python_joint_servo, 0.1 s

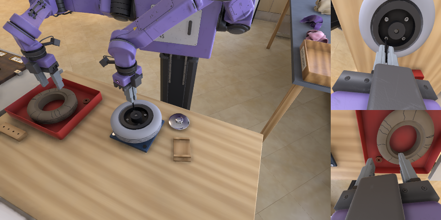R joints 126 86 58 112 -49 -114 62, 430 -420 171, 0 0 -100, 0 -100 0, 56. L joints 133 -13 52 88 -17 -67 154, 415 -106 153, 0 0 -100, 93 -37 0, 8. Torso joints 713. Base. Camera 888 120 637, -67 -13 -73, -21 98 2
right.servo_j([2.193, 1.509, 1.020, 1.953, -0.861, -1.981, 1.085])
right.gripper.move(0.056)
left.servo_j([2.317, -0.223, 0.904, 1.528, -0.293, -1.168, 2.681])
left.gripper.move(0.008)
torso.move(0.713)
base.move(0.000, 0.000, 0.000)

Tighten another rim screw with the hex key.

left.servo_j([2.223, -0.151, 0.997, 1.535, -0.437, -1.251, 2.290])
left.gripper.move(0.000)
base.move(0.000, 0.000, -0.001)
